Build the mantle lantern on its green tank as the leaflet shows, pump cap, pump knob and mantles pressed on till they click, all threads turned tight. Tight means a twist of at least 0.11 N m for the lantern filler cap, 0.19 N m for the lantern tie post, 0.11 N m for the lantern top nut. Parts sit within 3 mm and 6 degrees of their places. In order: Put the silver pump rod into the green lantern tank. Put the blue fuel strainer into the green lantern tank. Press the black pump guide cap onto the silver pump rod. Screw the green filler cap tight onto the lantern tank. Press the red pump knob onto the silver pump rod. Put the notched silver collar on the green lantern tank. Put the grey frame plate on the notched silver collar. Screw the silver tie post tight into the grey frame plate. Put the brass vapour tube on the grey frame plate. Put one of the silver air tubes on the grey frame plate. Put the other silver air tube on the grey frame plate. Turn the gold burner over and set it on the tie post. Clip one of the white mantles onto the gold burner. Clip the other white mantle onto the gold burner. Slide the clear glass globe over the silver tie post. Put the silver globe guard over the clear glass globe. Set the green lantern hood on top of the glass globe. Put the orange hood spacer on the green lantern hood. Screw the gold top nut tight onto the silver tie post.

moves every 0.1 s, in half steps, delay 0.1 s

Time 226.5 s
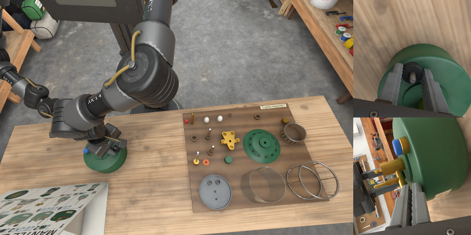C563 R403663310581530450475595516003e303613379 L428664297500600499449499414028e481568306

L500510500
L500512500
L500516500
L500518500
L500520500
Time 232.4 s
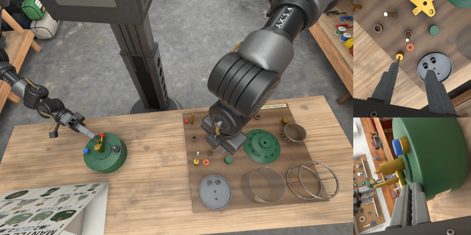C563 R403663310581530450475595516003e302612379 L527628289500600499571500429039e558540337

L565596492501474497500
L531620495499488498500
L506622499
L498610501
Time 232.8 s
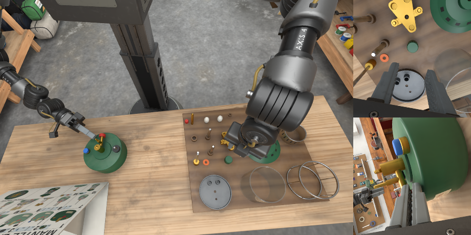C563 R403663310581530450474595516003e302612379 L541644288500600501584500445039e560548338

L497590499
L496570500
L496544500
L497520499
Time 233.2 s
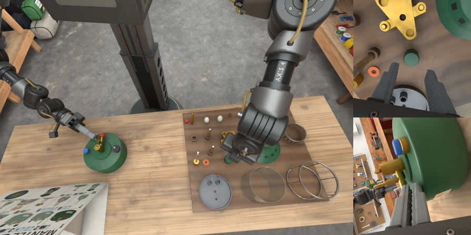C563 R403663310581530450474595516003e302612379 L542663288500600501583500445039e557557335

L499506498
hold
hold
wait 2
L500518500500500500505
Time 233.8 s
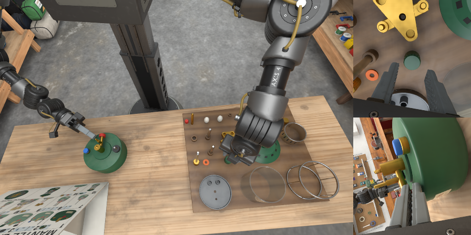C563 R403663310581530450474595516003e302612379 L541666288500600500583500445039e556559334

L499538498
L499548498e483524486
L497546499e483522486
L499536498
